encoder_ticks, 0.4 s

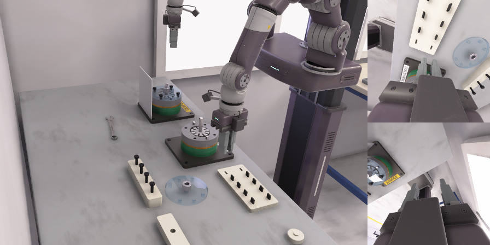R joints 33 16 19 111 0 33 -14, 348 -378 1053, 0 0 -100, -33 -94 0, 56. L joints 13 34 31 89 1 26 87, 450 279 939, 0 0 -100, 98 19 0, 14. Torso joints 801. Base. Camera 978 1084 1527, -38 -79 -47, -91 41 6
2429,2235,2269,3310,2048,2424,1888,56,2199,2435,2400,3060,2056,2342,3038,14,801,0,0,2048

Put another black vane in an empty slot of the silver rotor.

2429,2235,2269,3310,2047,2424,1889,56,2286,2529,2396,2983,2047,2327,2838,14,801,0,0,2048
